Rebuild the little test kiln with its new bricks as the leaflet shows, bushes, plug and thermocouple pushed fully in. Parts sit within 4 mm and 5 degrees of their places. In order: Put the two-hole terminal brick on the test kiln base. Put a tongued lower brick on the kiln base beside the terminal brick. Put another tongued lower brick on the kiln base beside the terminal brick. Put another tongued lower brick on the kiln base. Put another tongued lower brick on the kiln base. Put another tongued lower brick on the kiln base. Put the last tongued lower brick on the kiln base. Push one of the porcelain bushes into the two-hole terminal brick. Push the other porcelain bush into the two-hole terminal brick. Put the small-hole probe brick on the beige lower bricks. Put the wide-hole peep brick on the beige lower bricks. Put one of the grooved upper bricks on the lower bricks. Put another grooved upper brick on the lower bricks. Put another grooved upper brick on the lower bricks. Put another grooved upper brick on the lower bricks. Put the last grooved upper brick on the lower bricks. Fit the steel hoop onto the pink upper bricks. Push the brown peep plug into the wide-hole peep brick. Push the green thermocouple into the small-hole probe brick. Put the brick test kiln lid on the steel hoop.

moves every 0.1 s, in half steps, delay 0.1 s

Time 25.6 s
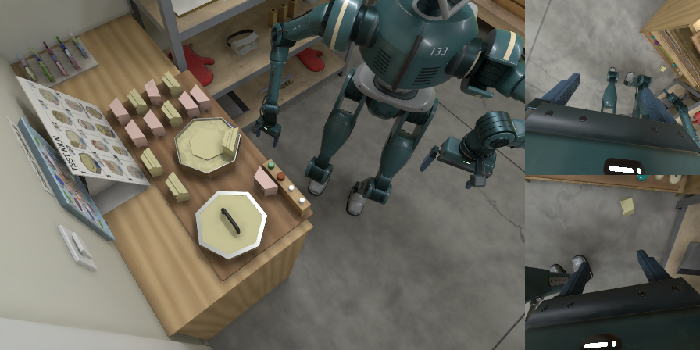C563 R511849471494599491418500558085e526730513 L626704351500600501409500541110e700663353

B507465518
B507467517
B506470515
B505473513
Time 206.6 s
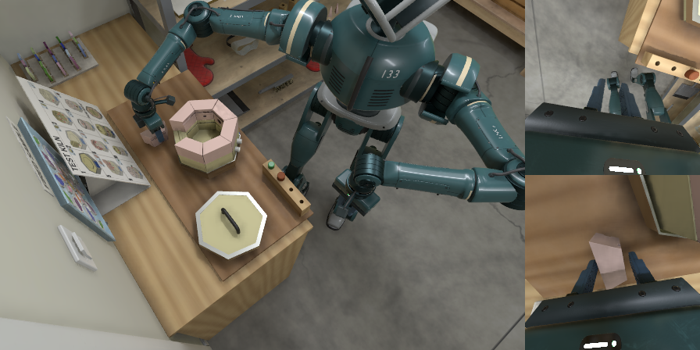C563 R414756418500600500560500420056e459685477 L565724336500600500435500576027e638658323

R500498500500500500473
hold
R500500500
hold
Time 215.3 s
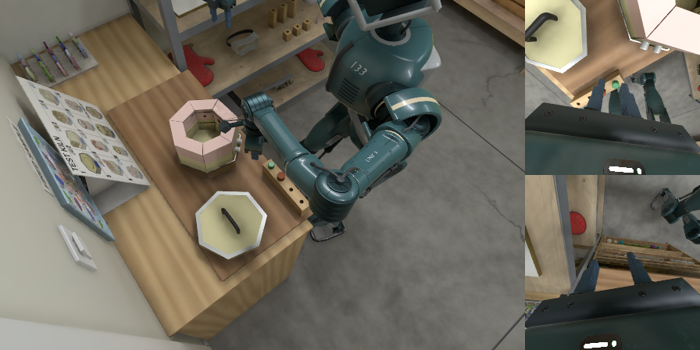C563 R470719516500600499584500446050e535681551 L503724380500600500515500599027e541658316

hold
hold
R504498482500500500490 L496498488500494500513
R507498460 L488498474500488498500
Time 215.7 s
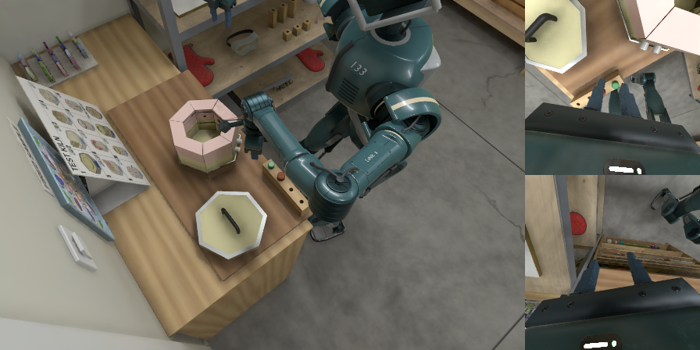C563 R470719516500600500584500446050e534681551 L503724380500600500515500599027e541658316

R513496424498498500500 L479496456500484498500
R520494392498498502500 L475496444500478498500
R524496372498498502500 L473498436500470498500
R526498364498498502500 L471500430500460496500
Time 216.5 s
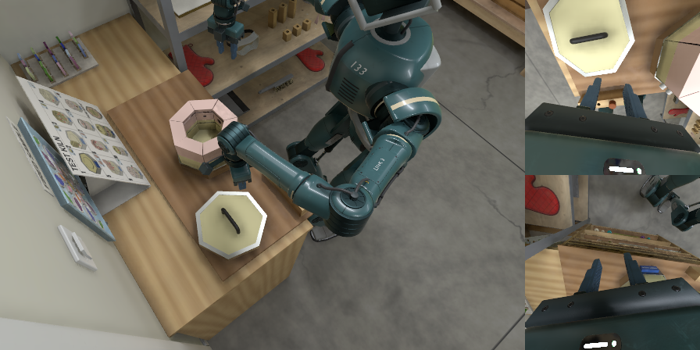C563 R478718471498600497585500448040e514685535 L490723354504600501470500595040e548661309

R526500360e434478405 L452546397502448496500
R526500360498498502500e440478395 L454566403502450498500
R526500362496496502500e450486389 L454576405502452498500
R526500360 L454576405502452498500
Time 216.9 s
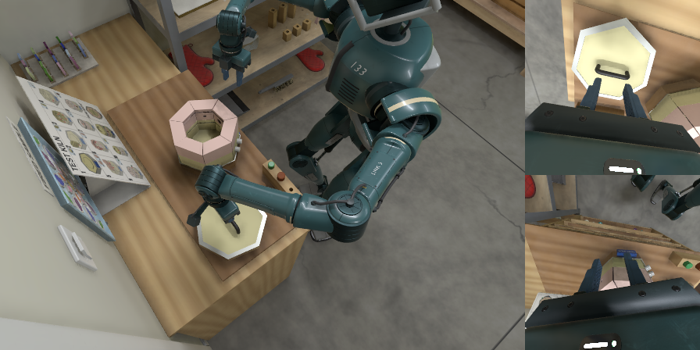C563 R483718441497600496586500449040e500681515 L480732332507600505436500577040e548666308

R526500362496498500500 L459570417500456500500
R526500360496498502500 L465560429500464500500
R526500360496496502500 L475542450500474500500
R526504360496496502500 L482526470500484502500
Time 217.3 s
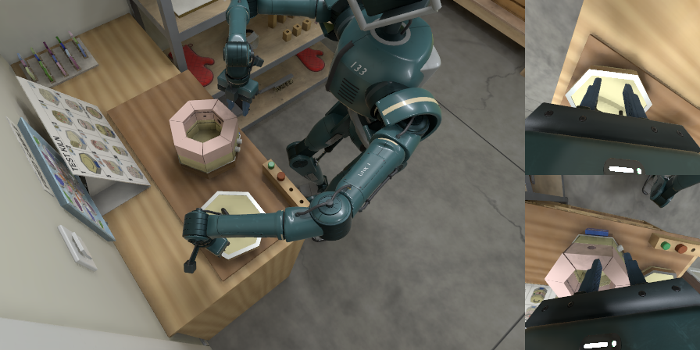C563 R488718411497600494587500451040e492680488 L472747314506599509415501552040e541676312

R524524368496498502500 L490512488
R520550378496498502500 L496504496500498500500
R518578394 L498500500500500500500
R516598406496498500500
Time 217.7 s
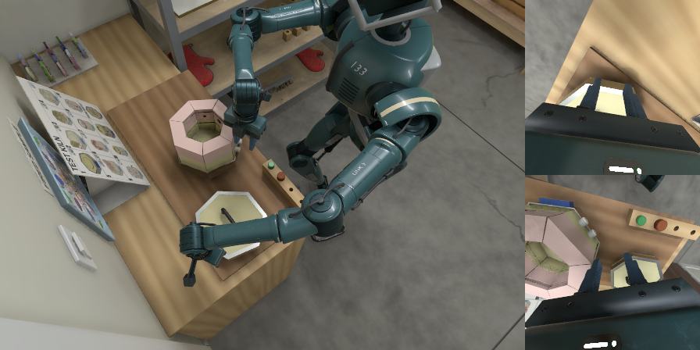C563 R493723383496600493588500453040e495680461 L469750310505599510411500546040e539679315

R513600420496498502500
R509590436
R503570462
R498550488
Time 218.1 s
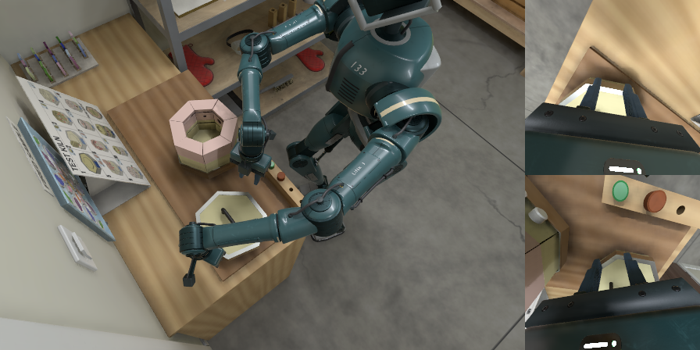C563 R497743365496600492588500453040e503689445 L469750310505599510411500546040e539679315

R498528500
hold
hold
R498500500
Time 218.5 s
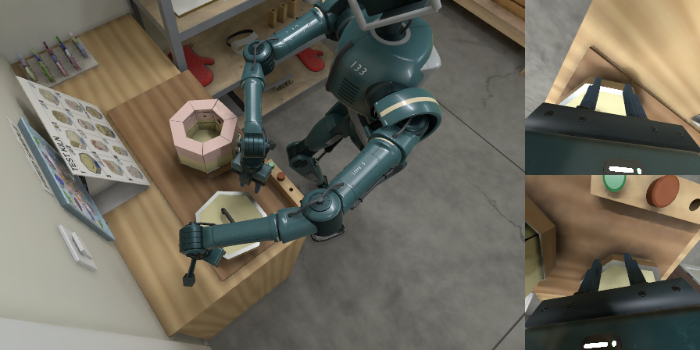C563 R497749363495599491589500453040e504692443 L469750310505599510411500546040e539679315

hold
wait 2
R500512500 L500512500
R498524502 L500524500
R498536500 L500536500
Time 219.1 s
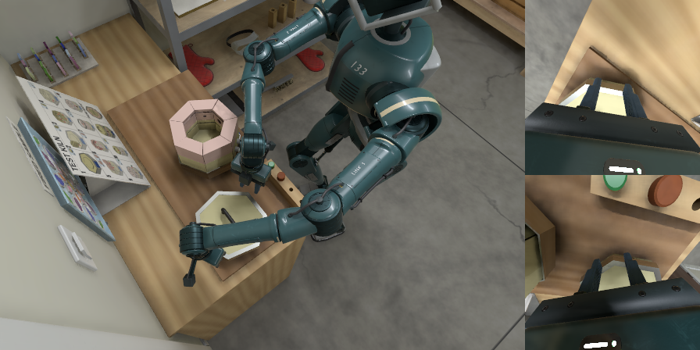C563 R497751363495599491588500453040e504692443 L469752310505599510411500546040e539679315

R498540500 L500540502
R500538498 L502538502
R498530498 L502530502
R498518496 L502516504
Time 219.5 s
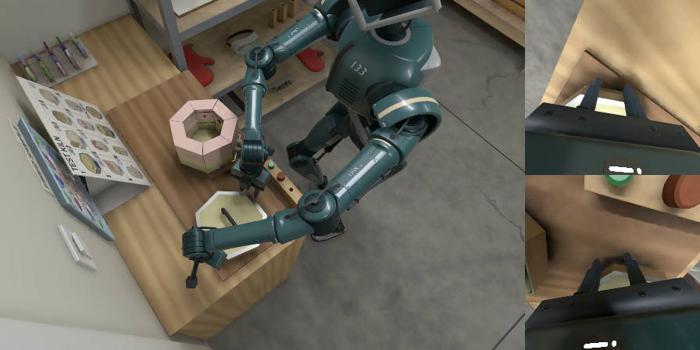C563 R496760363495599491589500453040e506697442 L470761310505599510411500546040e538684317

R498508494 L502506506
R496500494 L504500506
R496500492 L504500506
L502500506
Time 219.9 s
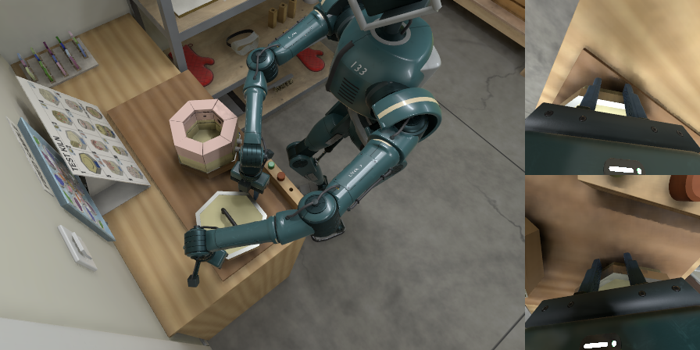C563 R495761362495599491588500453040e507697441 L470761311505599510411500546040e538684316

R498500494 L502500504
R498500496498500500500
L502500506
hold
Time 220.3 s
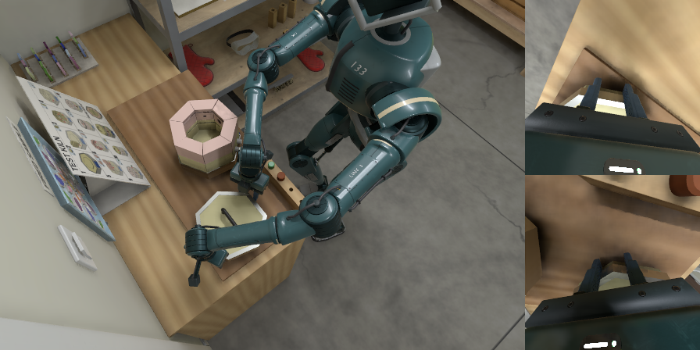C563 R495761362496599491589500454041e508697440 L470761311505599509411500546040e539684316

hold
R498486498 L502488506
R498472498 L502474506
R496454498 L500456506
R498442498 L500442508
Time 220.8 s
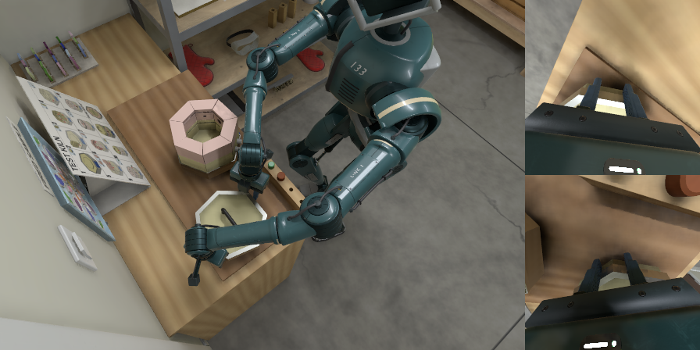C563 R495758362496599491589500454041e507696441 L470759311505599509411500546040e539682315

R496420502 L498422512e508456490
R492404512 L498406520e506448494
R486398530498498500500 L493400538502498500500
R481404546 L487404554
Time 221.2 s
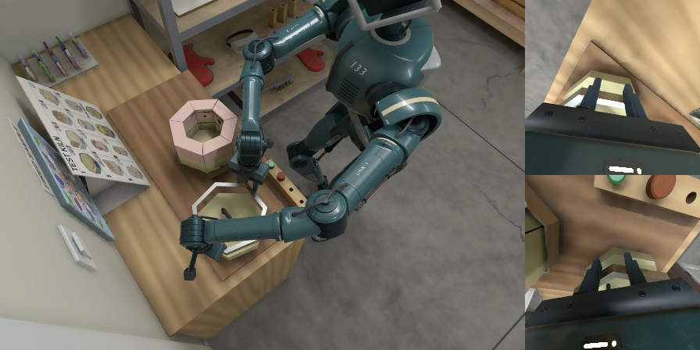C563 R495743363496599491589500454041e504688443 L470744313505600509411500546040e541674313

R477408556498498500500 L483408564
R475416564 L481416572502498498500
R469438579500498500500 L477440584
R465462593500496500500 L474464598502498500500
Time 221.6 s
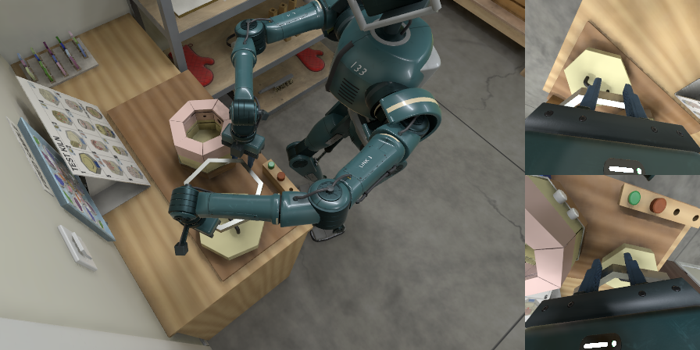C563 R491724375496599490589499455041e497680454 L467725324505600508410500544040e539665316

R462482601498496500500e478508596 L472484606502496500500
R462492603498496500500 L470492609
R462498603 L472496610502498498500
R462498603500496500500 L472500610502496498500
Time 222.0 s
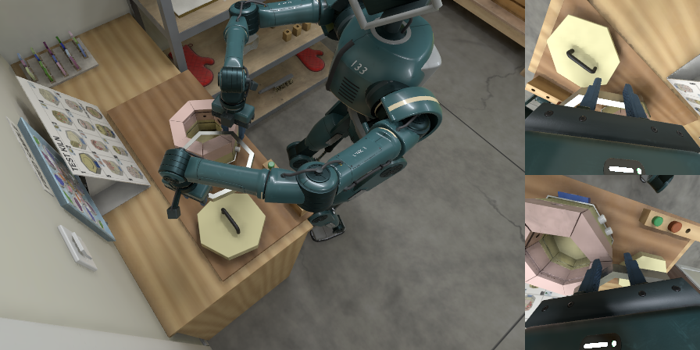C563 R484719396496599490591499458041e493680474 L461720344504600508409500542040e532662324

R460496603498496502500 L472498610
R462498603498496502500 L472500610504496500500
R464500599500496500500 L474500606
R467502589500496500500 L476504596502498500500
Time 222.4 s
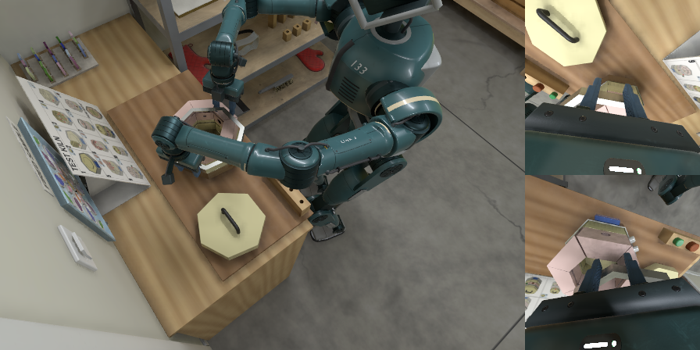C563 R476720418496599490592500461041e493681495 L455721365505600509408501539040e524663338

R477508562 L483510570
R487512534 L491512544
R494506512 L496508522
hold
